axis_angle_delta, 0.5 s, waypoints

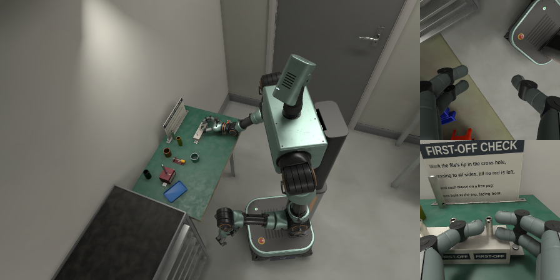R 454 -527 49, 90 -43 -10, -43 -90 0, 12, tips 0 -15 130, 12 14 131, -12 14 131. L 347 262 129, -2 3 -100, -83 -55 0, 59, tips 0 39 146, 12 -37 146, -12 -38 147. Base. Camera 304 676 1533, 6 -58 -81, -99 6 -12

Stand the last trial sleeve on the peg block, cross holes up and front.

right position: -1.0 0.5 1.6; gripper: 1.2; thumb: 0.0 0.0 0.0; index: 0.0 0.0 0.0; middle: 0.0 0.0 0.0
left gripper: 6.0; thumb: 0.0 0.0 0.0; index: 0.0 0.0 0.0; middle: 0.0 0.0 0.0
base: 0.0 0.0 0.0
